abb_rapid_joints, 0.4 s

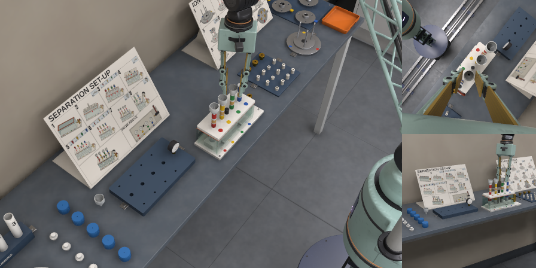R joints 4 30 114 14 43 46, 669 11 210, -11 17 -98, 87 49 -1, 41. Torso joints 160. Camera 30 1064 1492, 37 -50 -78, -80 -60 1
MoveAbsJ [4.0,30.2,114.2,13.8,43.4,45.7], vmax, fine, tool0;
g_MoveTo 40.6;
Set_torso [160.4];

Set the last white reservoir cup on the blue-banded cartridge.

MoveAbsJ [4.1,29.0,113.4,13.3,45.2,46.3], vmax, fine, tool0;
g_MoveTo 40.7;
